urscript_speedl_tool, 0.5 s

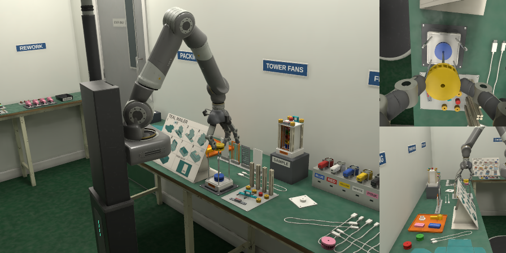R 116 647 1725, 0 100 -1, 77 0 64, 44, tips 0 -35 176, 30 95 176, 0 32 178, -30 95 175. Base. Camera 881, -1 31 95, 100 4 0

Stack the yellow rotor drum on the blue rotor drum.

speedl(in_tool([0.013, 0.000, 0.006, 0.00, 0.00, 0.00]), a=5)
rq_move(206)
set_thumb([0.000, 0.000, 0.000])
set_index([0.000, 0.000, 0.000])
set_middle([0.000, 0.000, 0.000])
set_ring([0.000, 0.000, 0.000])
set_base([0.000, 0.000, 0.000])
